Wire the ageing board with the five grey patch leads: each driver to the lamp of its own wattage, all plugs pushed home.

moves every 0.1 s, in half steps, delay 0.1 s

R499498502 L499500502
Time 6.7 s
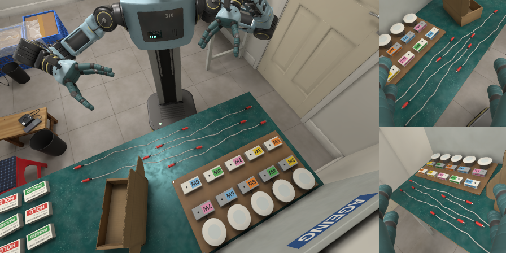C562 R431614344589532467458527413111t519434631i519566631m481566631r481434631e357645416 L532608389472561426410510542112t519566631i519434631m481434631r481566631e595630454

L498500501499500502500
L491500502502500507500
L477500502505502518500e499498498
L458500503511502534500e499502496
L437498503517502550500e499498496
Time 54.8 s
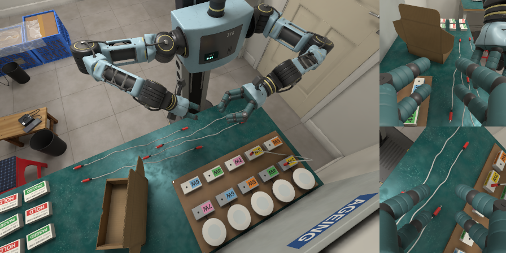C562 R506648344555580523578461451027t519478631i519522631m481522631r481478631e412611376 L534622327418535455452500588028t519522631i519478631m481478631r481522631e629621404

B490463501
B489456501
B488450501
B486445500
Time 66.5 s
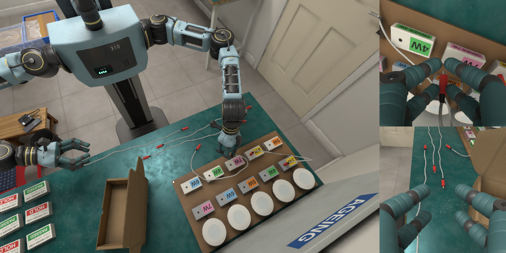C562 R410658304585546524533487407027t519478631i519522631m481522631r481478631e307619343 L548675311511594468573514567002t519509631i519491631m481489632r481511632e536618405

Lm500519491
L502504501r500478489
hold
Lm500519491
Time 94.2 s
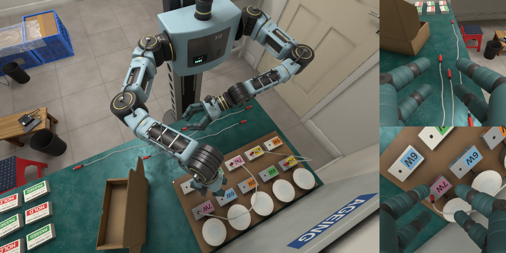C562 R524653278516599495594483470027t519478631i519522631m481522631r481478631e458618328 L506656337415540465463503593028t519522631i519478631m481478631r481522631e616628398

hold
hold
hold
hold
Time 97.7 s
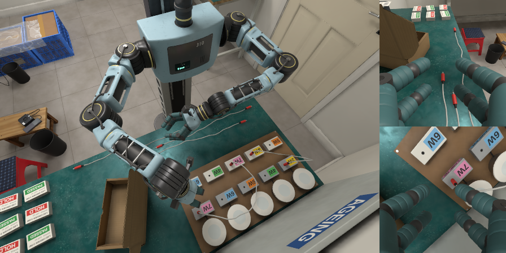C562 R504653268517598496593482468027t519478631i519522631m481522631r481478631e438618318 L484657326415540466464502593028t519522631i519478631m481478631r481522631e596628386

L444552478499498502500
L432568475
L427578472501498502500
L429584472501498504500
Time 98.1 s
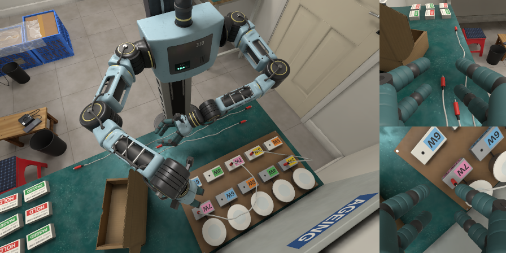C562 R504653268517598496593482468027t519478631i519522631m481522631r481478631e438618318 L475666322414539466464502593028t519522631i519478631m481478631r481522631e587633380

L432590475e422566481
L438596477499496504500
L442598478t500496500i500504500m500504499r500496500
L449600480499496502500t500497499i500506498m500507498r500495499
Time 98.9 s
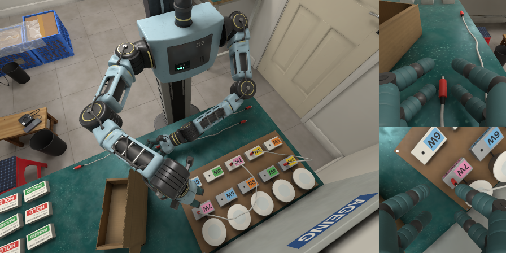C562 R504653268517598496593482468027t519478631i519522631m481522631r481478631e438618318 L459694315414536465462500593017t519516631i519484631m481485631r481517631e564658383

Lt500496500i500504500m500505500r500496500
Lt500496500i500505500m500505500r500496500
L501500502t500496500i500504500m500505500r500496500
L501492502t500496500i500504500m500505500r500495500
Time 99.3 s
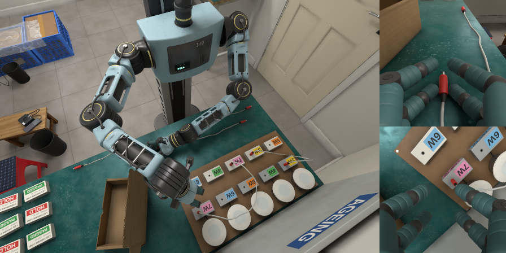C562 R505653268517598496593482468027t519478631i519522631m481522631r481478631e438618318 L458697315414536464462500592007t519512631i519489631m481488632r481514631e562660384

L501482502t500496500i500505500m500506499r500495500
L499462502t500496500m500501499r500500499
L501446502t500499500i500501500m500504499r500497499e521454475
L501442504t500501500i500498500m500502499r500495499
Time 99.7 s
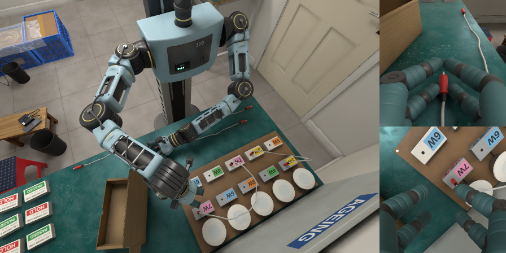C562 R504653268517598496593482468027t519478631i519522631m481522631r481478631e438618318 L458692315414536464462500592000t519508631i519492631m481489632r481514631e564656382

L501450504m500503499r500493499
L501466504i500499500r500493499
Lm500504498r500493498
Lm500505498r500493498
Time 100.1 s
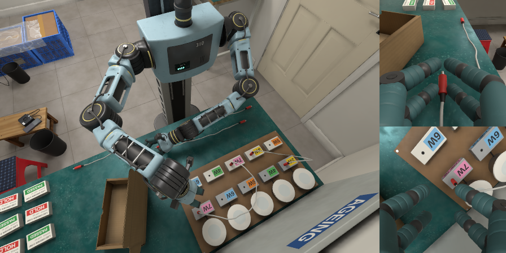C562 R504653268517598496593482468027t519478631i519522631m481522631r481478631e438618318 L458686315414536464461500592002t519509631i519491631m481488632r481512632e566650379

Lm500506498r500493498
Lr500493498
Lm500507497r500492497
Lm500508497
Lm500509497r500492497
L500496506
Lm500510496r500491496
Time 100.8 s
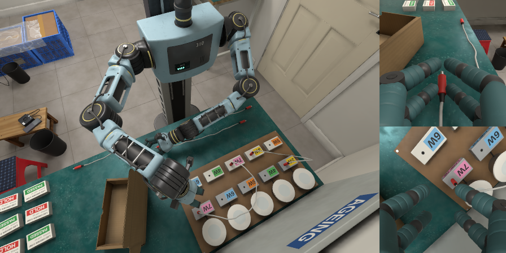C562 R504653268517598496593482468027t519478631i519522631m481522631r481478631e438618318 L458686315414536464462500592002t519509631i519491631m481488632r481511632e567650379

hold
Lm500511496
Lr500490496
Lm500512495
hold
Lm500513495 B499500500
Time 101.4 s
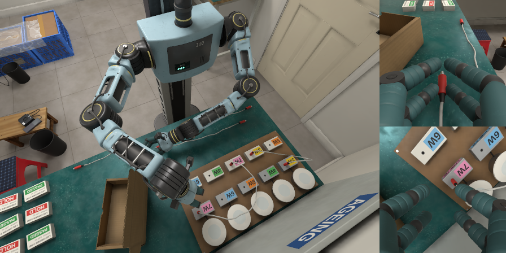C562 R504653268517598496593482468027t519478631i519522631m481522631r481478631e438618318 L458686315414536464462500592002t519509631i519491631m481488632r481511632e567650378

Lr500489495 B497498500
B495497500
Lm500514494r500488495 B495497500
hold
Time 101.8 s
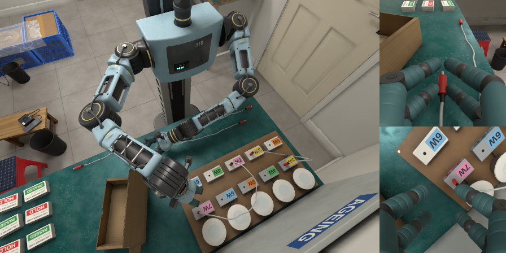C562 R503653269517598496593482468027t519478631i519522631m481522631r481478631e437618319 L457686316414536464462500592002t519509631i519491631m481488632r481511632e565650379

hold
Lm500515494r500487494
hold
Lm500516493r500486494
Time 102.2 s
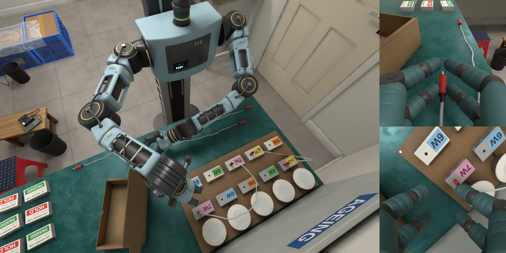C562 R503653269517598496593483468027t519478631i519522631m481522631r481478631e437618319 L457686316414536464462500592002t519509631i519491631m481489632r481511632e565650380

L499498504500500500500
Lm500516493
Lr500485494
Lm500517492r500485493
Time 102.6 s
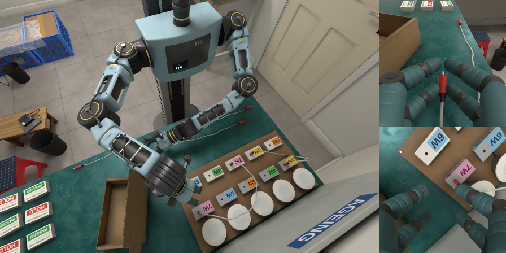C562 R503653269517598496593482468027t519478631i519522631m481522631r481478631e437618319 L457686316414536464462500592002t519509631i519491631m481489632r481511632e565650380

hold
Lr500484493
Lm500518492
Lr500483493
hold
L505494504501500498500r500483492
L514484504500502494500m500519491r500482492
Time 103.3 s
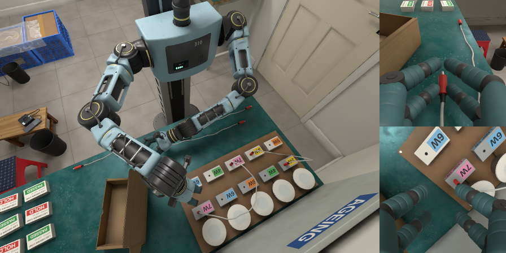C562 R503653269517598496593482468027t519478631i519522631m481522631r481478631e437618319 L457686316414536464462500592002t519509631i519491631m481489632r481511632e565650380

L530466504498506485500
L555444503497512474500r500481491
L581426499497516466500
L602418497496520460500
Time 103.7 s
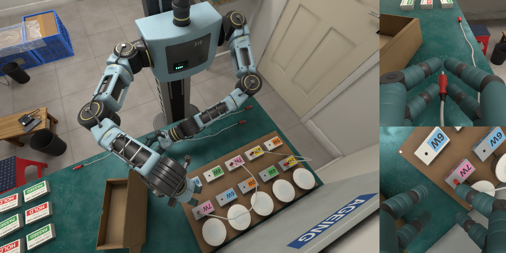C562 R503653269517598496593482468027t519478631i519522631m481522631r481478631e437618319 L464679316417545468466505594002t519509631i519491631m481489632r481511632e571641378

L615418496498522456500m500520490
L624424492496524453500r500480490e550422505
L629432490497524451500e542422507
L632440486497524451500e535426509
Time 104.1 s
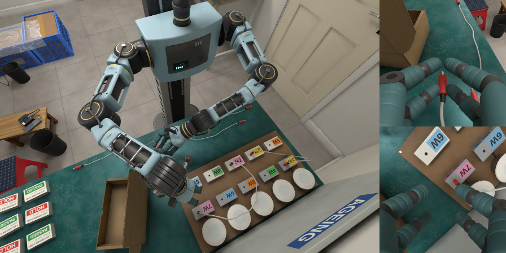C562 R503653269517598496593482468027t519478631i519522631m481522631r481478631e437618319 L480669315425561475478513597002t519509631i519491631m481489632r481511632e581628378

L634448487497522451500m500521490r500479490
L637454485497522451500
L640462482497522451500m500521489r500479489
L642468483499524452500r500478489
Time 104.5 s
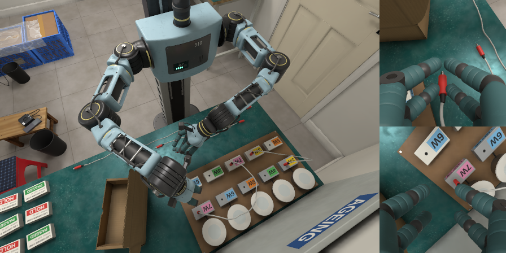C562 R503653269517598496593482468027t519478631i519522631m481522631r481478631e437619319 L502661312441579481494520598002t519509631i519491631m481489632r481511632e585618380

L642474481499524452500m500522489e504454507
L642480481499522452500e502458507
L642486481497522451500e499460504
L642492481497522451500m500522488r500477488e497468503
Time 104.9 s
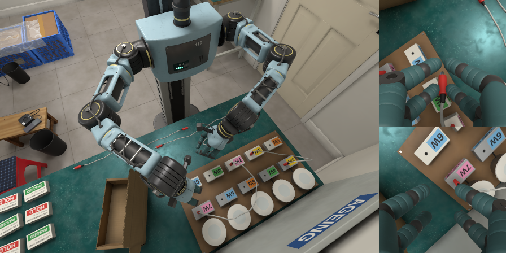C562 R503653269517598496593482468027t519478631i519522631m481522631r481478631e437618319 L525658308461591485511521597002t519509631i519491631m481489632r481511632e586611382

L642498481497522451500m500523488e497476503
L643504479497522451500e494480500
L643514479497522451500
L641522478497522449500r500476487
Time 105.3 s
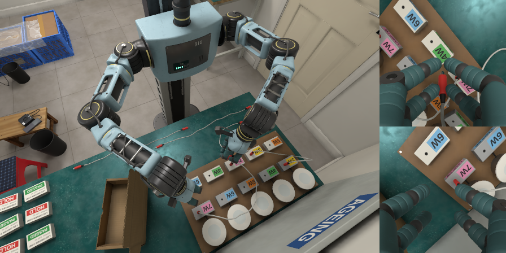C562 R503653269517598496593482468027t519478631i519522631m481522631r481478631e437619319 L550658304487598486530517594002t519509631i519491631m481489632r481511632e586608382

L638532480497522449500m500524487
L636542481497522449500
L629556483495522451500r500475487
L616572486496522453500
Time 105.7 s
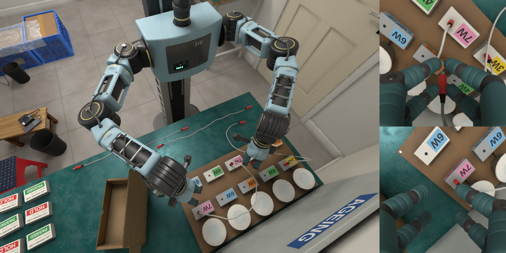C562 R503653269517598496593482468027t519478631i519522631m481522631r481478631e437619319 L572664299511598484545509589002t519509631i519491631m481489632r481511632e587609382

L594578490495520457500e503524497
L564572495497516466500r500475486
L538554498497512474500m500525486
L518534501r500474486
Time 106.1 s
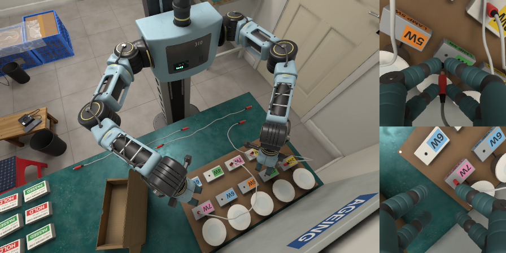C562 R503653269517598496593482468027t519478631i519522631m481522631r481478631e436618319 L584675298527594481553502585002t519509631i519491631m481489632r481511632e588612382

hold
Lm500526486
hold
Lr500473485
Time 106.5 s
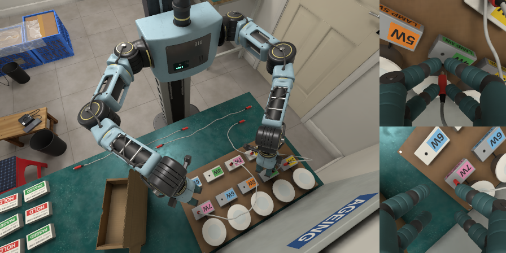C562 R503653269517598496593482468027t519478631i519522631m481522631r481478631e436618319 L586678297531593480555500583002t519509631i519491631m481489632r481511632e587613382

Lm500526485
hold
Lm500527485
L499512502
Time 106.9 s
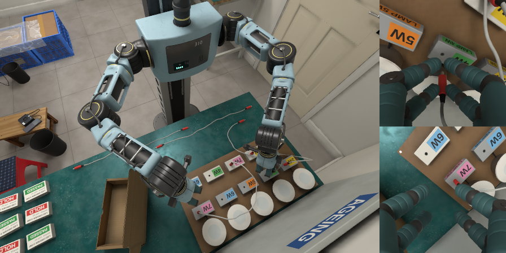C562 R503653269517598496593482468027t519478631i519522631m481522631r481478631e436618319 L586678297531593480555500583002t519509631i519491631m481489632r481511632e587613382

L499532502r500472484
L499546502m500527484
L501550504
L501542504m500528484
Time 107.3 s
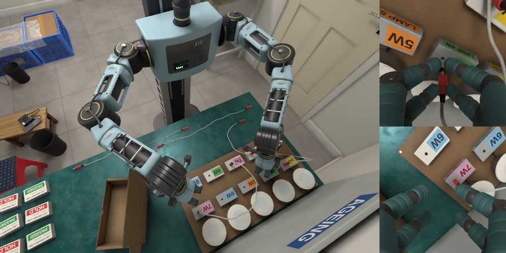C562 R503653269517598496593482468027t519478631i519522631m481522631r481478631e436618319 L586683297531593480555500583002t519509631i519491631m481489632r481511631e587616381

L499534504
L499526502
L499522502r500471483
L499516504m500528483
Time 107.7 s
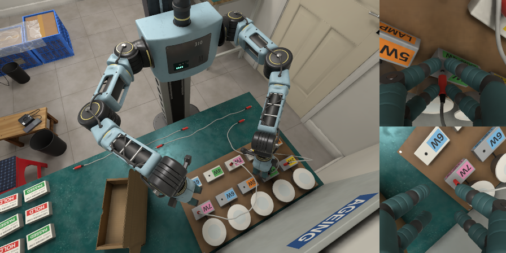C562 R503653269517598496593482468027t519478631i519522631m481522631r481478631e436618319 L586688297531593480555500583002t519509631i519491631m481489632r481511631e586619381

Lm500529483
hold
L501506502
Lr500470483
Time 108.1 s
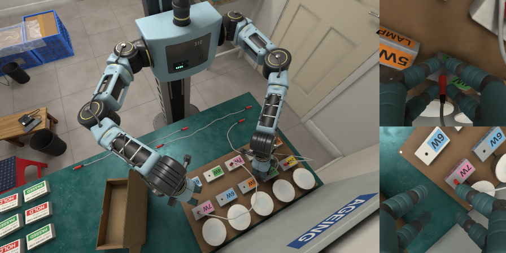C562 R503653269517598496593482468027t519478631i519522631m481522631r481478631e437618319 L585689297532593479555500583002t519509631i519491631m481490631r481510631e586619381

hold
hold
Lm500530482r500470482
L501506502502500501500
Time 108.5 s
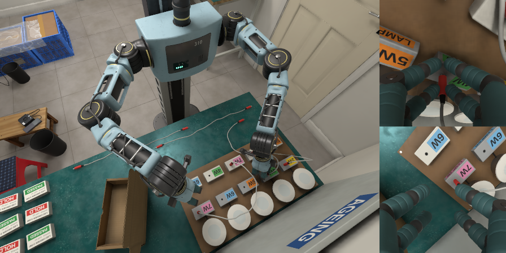C562 R503653269517598496593482468027t519478631i519522631m481522631r481478631e437619319 L586689297532593479555500583002t519509631i519491631m481490631r481510631e586619381

Lr500469482
L501508502
L501510502
hold
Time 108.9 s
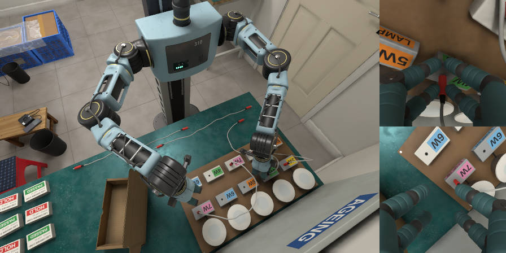C562 R503653269517598496593482468027t519478631i519522631m481522631r481478631e437619319 L586689297532592480555499584002t519509631i519491631m481490631r481510631e586619381

Lr500469481
Lm500531481
L501506504
Lr500468481
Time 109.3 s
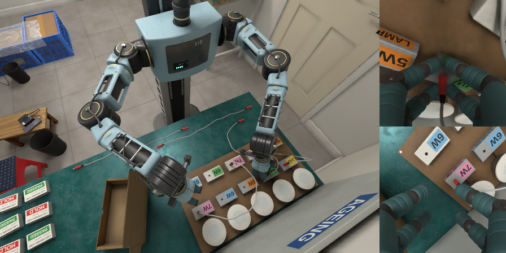C562 R503653269517598496593482468027t519478631i519522631m481522631r481478631e437619319 L586690297532593480555499584002t519509631i519491631m481490631r481510631e586620381

hold
hold
L501508502
L501510502
Lm500532480r500468480
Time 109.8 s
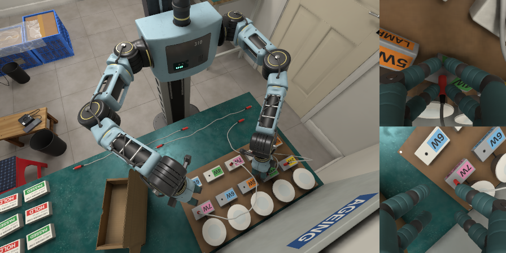C562 R503653269517598496593482468027t519478631i519522631m481522631r481478631e437619319 L586690297532593480555499584002t519509631i519491631m481490631r481510631e586620381

hold
L501508502r500467480
hold
hold
R506498514502502499500 L503508505499508502500t500496500i500505500m500510496r500489496
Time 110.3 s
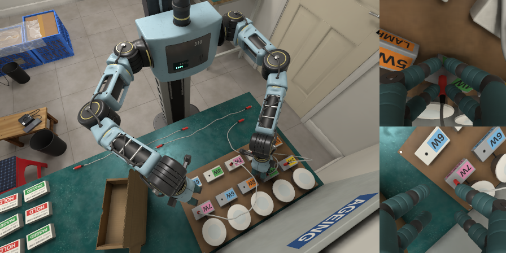C562 R503653270517598496593482468027t519478631i519522631m481522631r481478631e437619319 L585690297532592480555499583002t519509631i519491631m481490631r481510631e586620380

R514498533507504496500 L503506505499512502500t500506500i500494500m500500498r500500498
R528496564517508490500 L503500505501506502500t500514500i500486500m500492498r500508498
R542496590525512484500 L501496502502496501500i500486500m500491498r500510498
R553498610530516481500 L499490502500492500500m500490499r500510499
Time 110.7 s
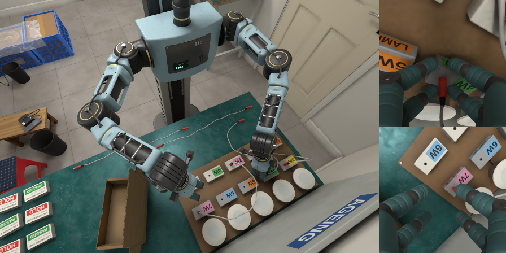C562 R507653277521598502591481464027t519478631i519522631m481522631r481478631e435620320 L586691297531593479558499582022t519519631i519482631m481484630r481516630e587620381

R559502624535518478500 L498488501500492500500m500494501r500506501
R565508628537518479500 L499484504498494506500
R569512627537518477500e491530504 L501474504501494513500
R572518625537518477500 L503442511500490523500
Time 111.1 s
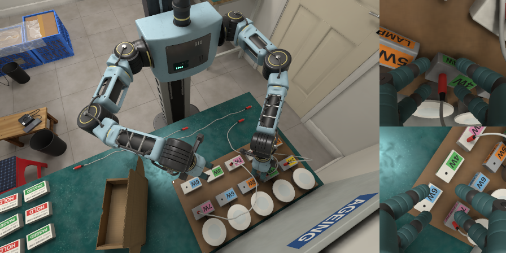C562 R517654296533593516584478451027t519478631i519522631m481522631r481478631e433625320 L585689297530593480554501584028t519522631i519478631m481478631r481522631e587619381

R574522624537518477500 L504406522502484532500e529458522
R576526624537518477500 L504380540502480540500e546448535
R576528622537520477500 L503370559502478544500e558446553
R577532621537520477500 L503374580502478546500e572454571
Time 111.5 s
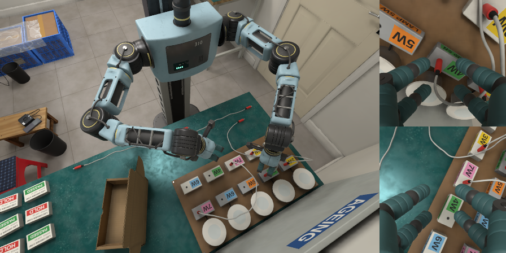C562 R529658315547584529576479439027t519478631i519522631m481522631r481478631e433631321 L586673302513598483545509589028t519522631i519478631m481478631r481522631e594612387

R579536619538520475500 L502384598503478549500e578466586
R580540617538518475500 L504400615503476549500e582474603
R580544615538518475500 L503416627503476549500
R581550613537518477500 L502432637503476549500
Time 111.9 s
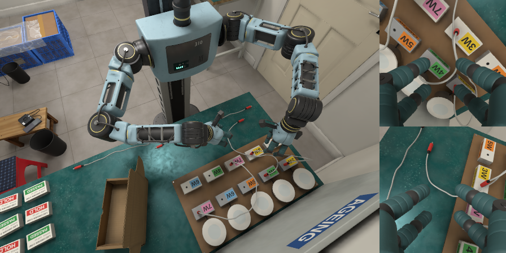C562 R542664333560570539567483427027t519478631i519522631m481522631r481478631e435639322 L586656318490598484530519594028t519522631i519478631m481478631r481522631e607607402

R580556611537518477500 L502442644505478549500
R581560607535520477500 L502454644505478549500
R577566604535520477500 L500462637504480545500
R574574595535520477500e535578539 L498472613505482536500
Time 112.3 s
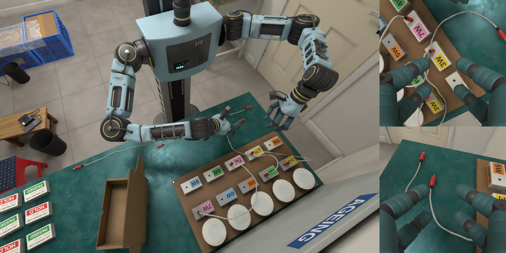C562 R558674352573552545556492418027t519478631i519522631m481522631r481478631e440651326 L586647343465592482510523597028t519522631i519478631m481478631r481522631e618610424

R568578585533518478500 L498480584503488528500
R553570564528516481500 L497488549
R536556543520512487500 L498494524504498509500
R518536524
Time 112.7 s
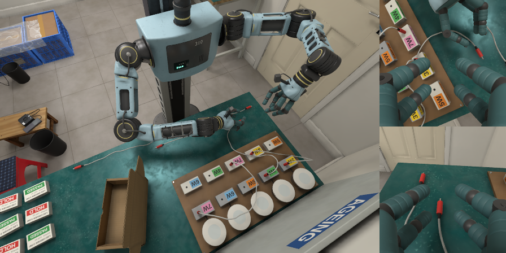C562 R566683361580539545549499413027t519478631i519522631m481522631r481478631e445661332 L586645351458589481505523597028t519522631i519478631m481478631r481522631e620612435

R507518512505504495500
hold
hold
hold
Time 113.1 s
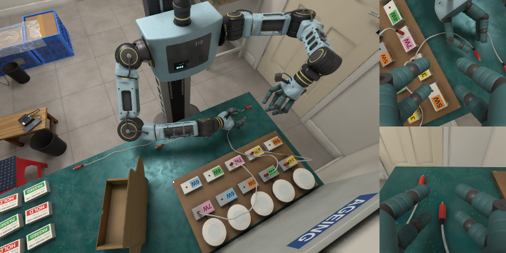C562 R567686362582536545548500412027t519478631i519522631m481522631r481478631e446664334 L586645351457588482504522597028t519522631i519478631m481478631r481522631e620612435

hold
hold
hold
R494498498 L494500498
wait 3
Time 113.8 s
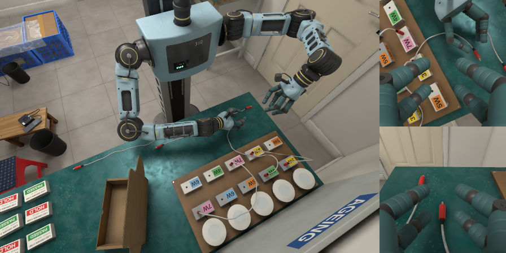C562 R567686362582536545548500412027t519478631i519522631m481522631r481478631e445664334 L586645351457588482504522598028t519522631i519478631m481478631r481522631e620612435

hold
R503504503
R507510506
R515522512
R522534518500502500500t500504500i500496500m500496500r500504500
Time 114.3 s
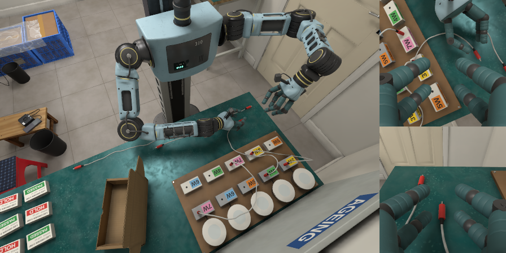C562 R568687363582536545548500412027t519478631i519522631m481522631r481478631e447664335 L586645351457588482504522598028t519522631i519478631m481478631r481522631e620612435

R524544519t500504499i500494498m500494498r500505499
R520548518t500504500i500495500m500496500r500503500
R513544512t500504500i500495500m500496500r500504500
R507534506498502499500t500504501m500497501r500503501
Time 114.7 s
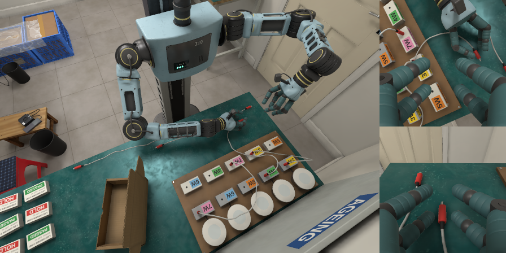C562 R572693365582536544547500412018t519482631i519517631m481517630r481482630e450668338 L586645351457588482504522598028t519522631i519478631m481478631r481522631e620612435

Rt500504500i500496500m500496500r500503500
R498508501t500505500i500496500m500496500r500504500
Rt500505500i500496500m500495500r500504500
R498502501t500505500i500496500r500504500
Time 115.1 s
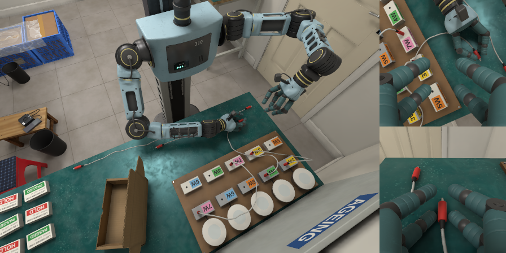C562 R572696366583536544547500412008t519488631i519513631m481514631r481485631e451669339 L586645351457588482504522597028t519522631i519478631m481478631r481522631e620612435

R498494499t500505500i500496500m500495500r500505500
R498484499t500505500i500496500m500495500r500505500
R498464499t500505500i500496500m500499500r500501500
R498446501500500500500t500498500i500501500m500498499r500505499
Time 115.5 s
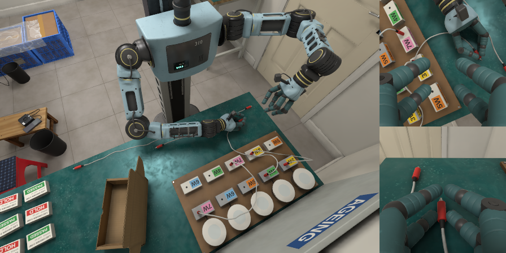C562 R572694365582536544547500412000t519494631i519508631m481511632r481486632e451668338 L586645350457588482504522598028t519522631i519478631m481478631r481522631e620612434

R498442501i500501500m500497499r500506499e502474476
R498450501r500507499e501476480
R498466501m500496499
Rm500495498r500507498
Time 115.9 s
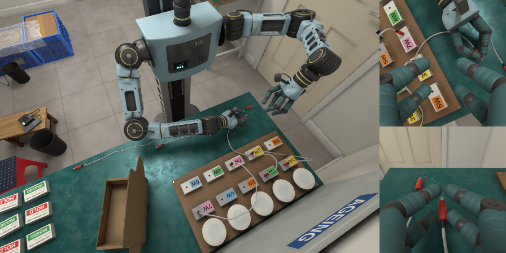C562 R572687365582536543547500412001t519491631i519509631m481512632r481488632e451664334 L586645351457588482504522597028t519522631i519478631m481478631r481522631e620612435

R498492501m500494498r500507497
hold
Rm500493497r500507497
Rm500492497r500508497
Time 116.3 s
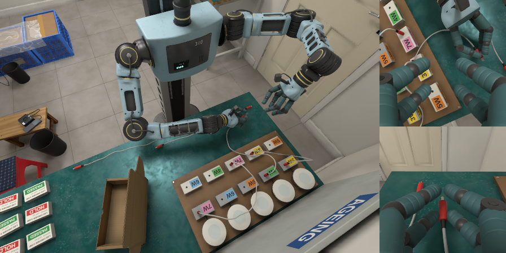C562 R572686366582536544547500412001t519491631i519509631m481512632r481489632e451664334 L586645351457588482504522598028t519522631i519478631m481478631r481522631e620612435

R496494499498498501500
R495484496493496502500m500491497r500508496
R489468489486492506500m500491496r500509496
R483450479476486510500m500490496
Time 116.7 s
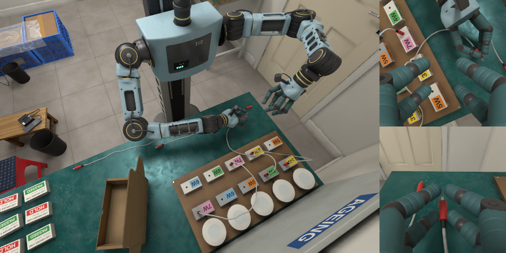C562 R572685365582538544548499412001t519491631i519509631m481512632r481489632e451662333 L586645351457588482504522598028t519522631i519478631m481478631r481522631e620612435

R478436467467480514500
R472428459462476517500m500490496r500510496
R468428452460474518500m500489496
R465430447460474518500r500511495
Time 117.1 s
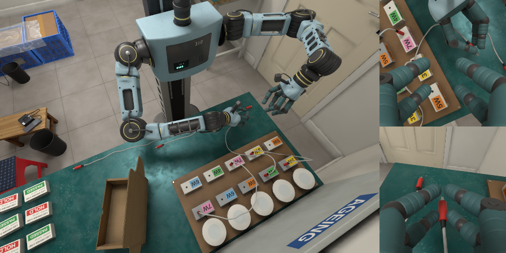C562 R569675360574551544557488419002t519491631i519509631m481512632r481489632e452652326 L586645351457588482504522598028t519522631i519478631m481478631r481522631e620612435

R462434442458474518500m500488495
R459440439457474519500r500512495
R455446436457474519500
R454452432457474519500m500487495
